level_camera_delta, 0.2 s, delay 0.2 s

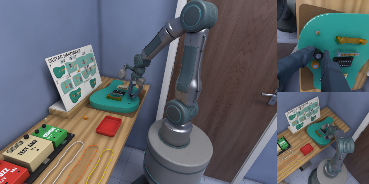R -9 488 874, -22 97 11, -88 -24 41, 23. Base. Camera 575, 4 47 88, 100 -9 0

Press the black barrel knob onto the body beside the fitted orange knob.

R500506500499500500477 B500500500
